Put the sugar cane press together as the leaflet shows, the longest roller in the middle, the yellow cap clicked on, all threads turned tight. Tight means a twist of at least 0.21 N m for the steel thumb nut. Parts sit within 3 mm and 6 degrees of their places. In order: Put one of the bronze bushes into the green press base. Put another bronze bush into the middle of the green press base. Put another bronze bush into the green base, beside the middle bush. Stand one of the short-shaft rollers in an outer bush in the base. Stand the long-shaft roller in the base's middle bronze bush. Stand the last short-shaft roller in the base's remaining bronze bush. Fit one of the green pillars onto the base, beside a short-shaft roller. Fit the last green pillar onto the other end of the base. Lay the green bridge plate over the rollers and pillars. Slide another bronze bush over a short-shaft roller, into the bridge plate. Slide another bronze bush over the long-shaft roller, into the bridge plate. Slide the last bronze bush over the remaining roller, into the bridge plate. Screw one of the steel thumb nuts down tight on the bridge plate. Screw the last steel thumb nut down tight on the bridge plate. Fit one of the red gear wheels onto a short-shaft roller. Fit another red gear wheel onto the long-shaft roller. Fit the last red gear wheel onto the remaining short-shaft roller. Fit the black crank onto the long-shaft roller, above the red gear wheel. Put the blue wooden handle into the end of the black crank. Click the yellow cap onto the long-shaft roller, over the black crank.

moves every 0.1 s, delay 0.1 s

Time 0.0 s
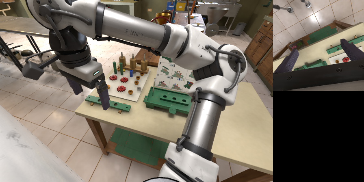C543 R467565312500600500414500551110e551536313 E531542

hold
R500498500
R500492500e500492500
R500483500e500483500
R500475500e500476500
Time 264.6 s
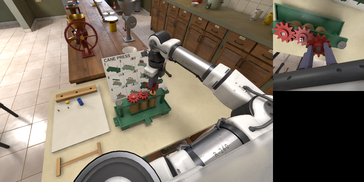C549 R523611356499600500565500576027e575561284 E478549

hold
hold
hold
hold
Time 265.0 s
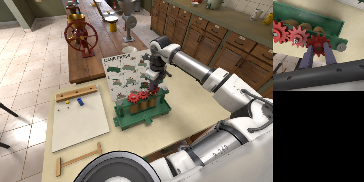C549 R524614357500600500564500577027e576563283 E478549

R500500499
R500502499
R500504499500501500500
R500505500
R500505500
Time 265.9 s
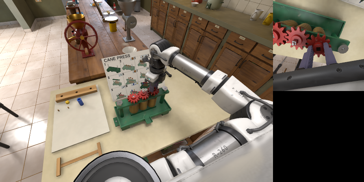C549 R524618357500600500565500576027e576565283 E478549

R500505500
R500505500
R500505499
R500504499
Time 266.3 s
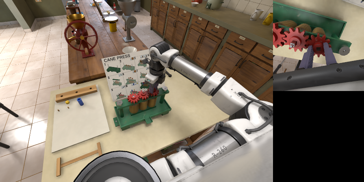C549 R524620357500600500565500576027e576566283 E478549

R500501500
hold
hold
R500501500500500500511
hold
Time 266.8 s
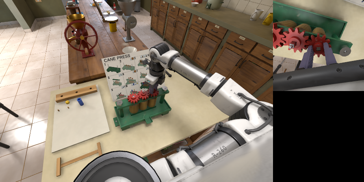C549 R524621356500600500565500576027e576567283 E478549

hold
hold
R499496500500498500500
R497487500500493500500
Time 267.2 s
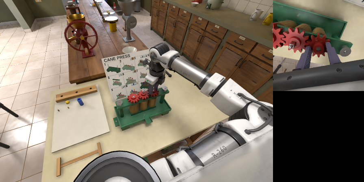C549 R524621356500600500565500576038e576567283 E478549

R492478500500485500500
R483476499500474500500
R475478498500466500500
R471481498500462500500
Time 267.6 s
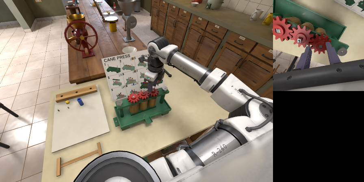C549 R521614356500600500548500588038e575563285 E478549

R470483498500461500500
R469483499500461500500
R469484499500461500500e487492519
R469486499500462500500e486483516
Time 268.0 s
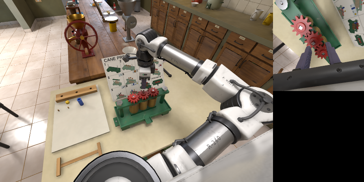C549 R509607356500600500496500600038e571561292 E478549

R468488498500462500500e485485517
R467489498500462500500
R466491498500461500500
R466494498500461500500
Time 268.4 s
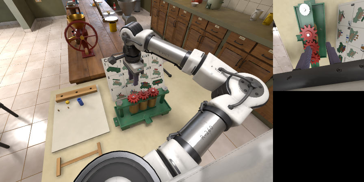C549 R496601355500600500445500583038e565556299 E478549

R466497498499461500500e482491518
R466499498499462500500e480487517
R466501499500462500500e479494519
R465503498500461501500
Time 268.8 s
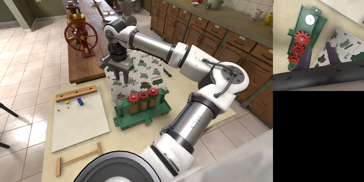C549 R482599355500600500409501542038e557554307 E478549

R466505498500461501500
R466506498500462500500
R468507499501463500500
R472509499500467500500
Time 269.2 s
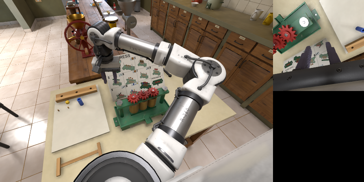C549 R468601354500600500401500489038e548556316 E478549

R480509499500474500500
R490505500500486500500
R497502500
hold
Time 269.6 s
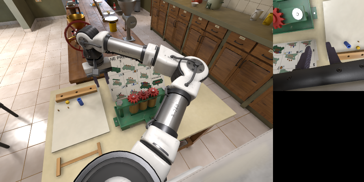C549 R459604353500600500411500454038e542559321 E478549

hold
hold
B500498500
B500496500
B500493500
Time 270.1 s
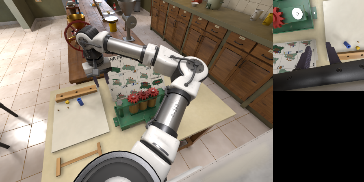C549 R459604354500600500411500454038e542560321 E478549

B500490500
B500487500
B501485500
B501483500
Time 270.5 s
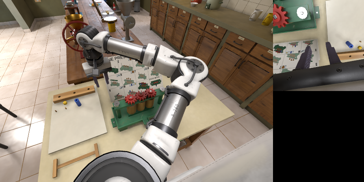C549 R459604354500600500411500454038e541560321 E478549

B501481500
B500478500
B500475500
B500473501
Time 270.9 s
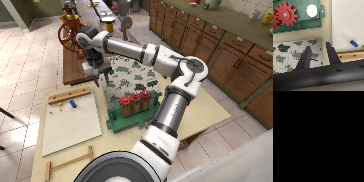C549 R459604354500600500411500454038e541559321 E478549

B501471501
R500500500 B501469500
B501467500
B501465500
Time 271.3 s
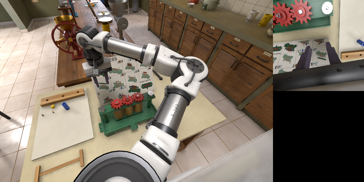C549 R459604354500600500411500454038e541559321 E478549

B501463501
B501462500
B501460500
B501459500
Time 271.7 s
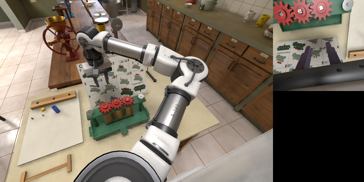C549 R459604354500600500411500454038e540559320 E478549

B501457501
B501456501
B501454500
B501454500
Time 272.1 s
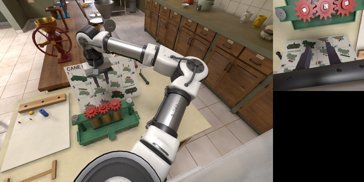C549 R459604354500600500411500454038e540559320 E478549

B501453500
B501452501
B501451501
B502451501
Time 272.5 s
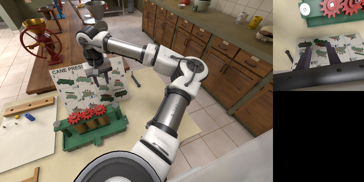C549 R459604354500600500411500454038e540559320 E478549

B502451500
B501451500
B501451500
B501451501
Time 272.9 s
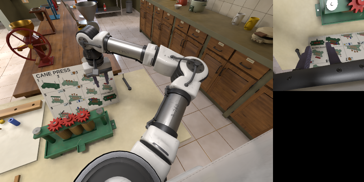C549 R459604353500600500411500454038e540559320 E478549

B501452501
B501452500
B501452500
B501453500
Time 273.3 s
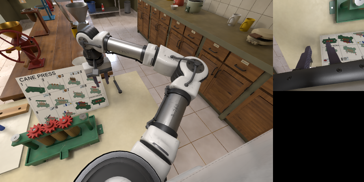C549 R459604354500600500411500454038e540559320 E478549

B501454501
B501455501
B501456501
B501457500
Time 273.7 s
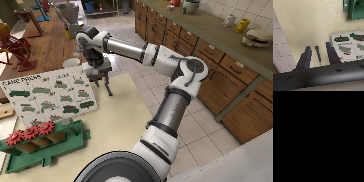C549 R459604354500600500411500454038e540559320 E478549

B501459500
B501460500
B501462500
B501463500
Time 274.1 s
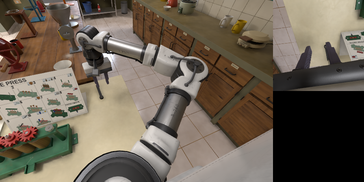C549 R459604354500600500411500454038e540559320 E478549

B501465500
B501467501
B501470501
B501472500
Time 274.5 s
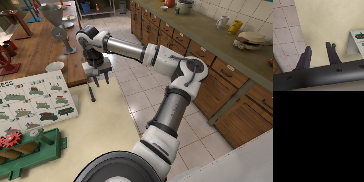C549 R459604354500600500411500454038e541559320 E478549

B501474500
B501476500
B500478500
B500480500
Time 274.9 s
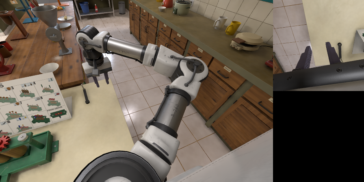C549 R459604354500600500411500454038e541559321 E478549

B500483500
B501486500
B500488500
B500491501
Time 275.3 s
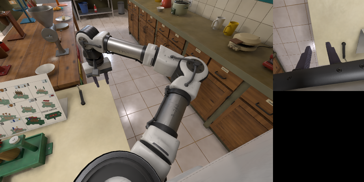C549 R459604354500600500411500454038e542559321 E478549

B500493500
hold
hold
hold
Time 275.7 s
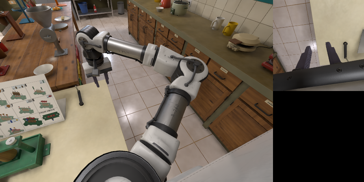C549 R459604354500600500411500454038e542559321 E478549

hold
hold
R492504504500500500494
R482509507
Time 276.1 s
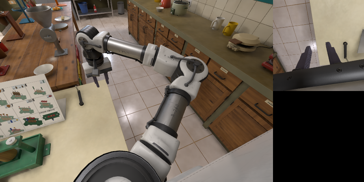C549 R459604354500600500411500454038e542559321 E478549

R471520511
R465528514
R463535515
R462536516
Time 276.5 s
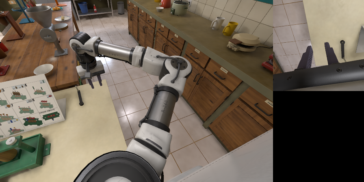C549 R447613358500600499411500454032e533562327 E478549

R462537516
R462537516501501501500
R462537515
R462537515
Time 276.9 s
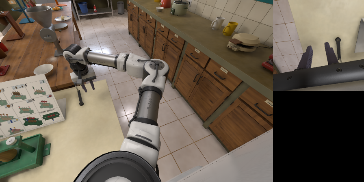C549 R432629365500600500411500454032e518569333 E478549

R461537516
R462538516
R462537516
R462537515
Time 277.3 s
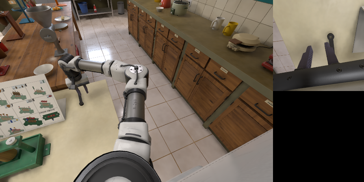C549 R417644371500600500411500454032e501577336 E478549

R463536515500501501500
R466535514
R474529511
R483522507
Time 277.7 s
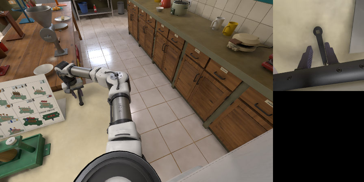C549 R402659376500600499411500455032e483585335 E478549

R492511504
hold
hold
hold
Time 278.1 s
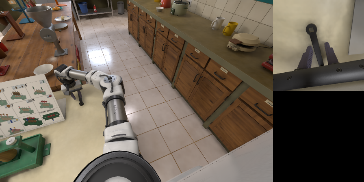C549 R399663378500600500411500455032e476588334 E478549

hold
R503507501
R506515502
R506518502
R503514501
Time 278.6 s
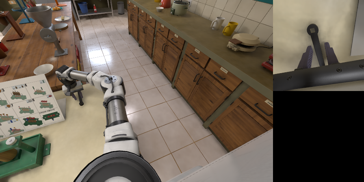C549 R401666378500600500411500455032e477589334 E478549

R501508500
hold
hold
hold
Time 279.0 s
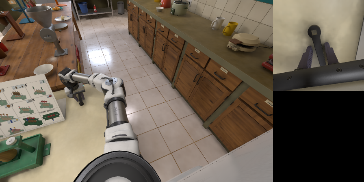C549 R401670378500600500411500455032e477591333 E478549

R500500500500500500468
hold
hold
hold
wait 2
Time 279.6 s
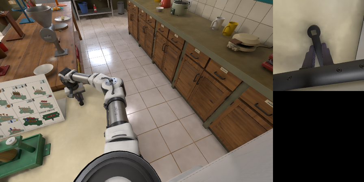C549 R401670378500600500411500455017e477591333 E478549

R500494500500502500500
R500482500500507500500
R500466500500514500500
R500452500500522500500
R500445499500528500500
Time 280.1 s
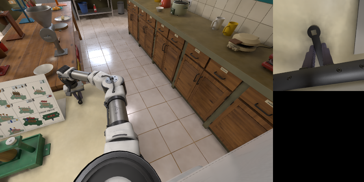C549 R401663378500600500407500464017e478588334 E478549

R500443499500530500500
R499443494500531500500e506475502
R499444488500531500500
R499449478500531500500
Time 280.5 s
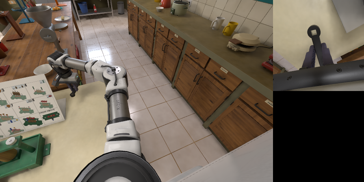C549 R401640378500600500400500504017e481577335 E478549

R498454469500531500500
R497463458499531500500
R497472451499531500500
R495479447499531500500
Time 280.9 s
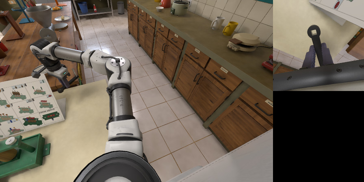C549 R400621366500600501412500547017e485567336 E478549

R494484445500531500500
R492487445500531500500
R488489445499531500500e491492498
R483490445499531500500e484495498
